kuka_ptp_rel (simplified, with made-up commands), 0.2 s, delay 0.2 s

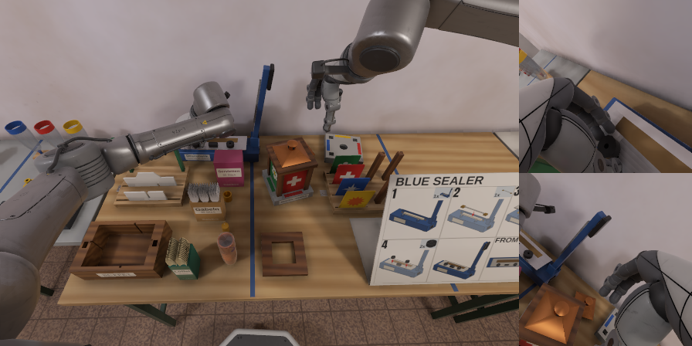R joints 85 61 -66 113 -111 76 -117, 583 -115 323, 0 0 -100, 98 19 0, 64, tips 12 11 134, 26 91 135, 7 91 136, -11 43 71. L joints 57 33 -63 79 35 -104 122, 736 249 82, 1 -1 -100, -33 -94 1, 31, tips 15 -27 134, 25 -74 136, 7 -74 135, -10 -43 71. Torso joints 761. Base. Head 2 50. Camera 133 3 655, 63 3 -77, 4 -100 0

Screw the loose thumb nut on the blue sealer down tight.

R: PTP_REL {A1 0.04, A2 0.06, A3 0.04, A4 -0.03, A5 0.10, A6 0.01, A7 -0.08}
R: GRIP(64.3)
L: PTP_REL {A1 -0.75, A2 4.87, A3 -3.61, A4 7.92, A5 -0.92, A6 5.95, A7 -7.96}
L: GRIP(5.7)
L: SET_thumb({thumb_x 1.1, thumb_y -3.8, thumb_z 0.0})
L: SET_index({index_x 0.1, index_y -2.8, index_z 0.2})
L: SET_middle({middle_x 0.0, middle_y -2.8, middle_z -0.4})
SET_torso({t1 -0.8})
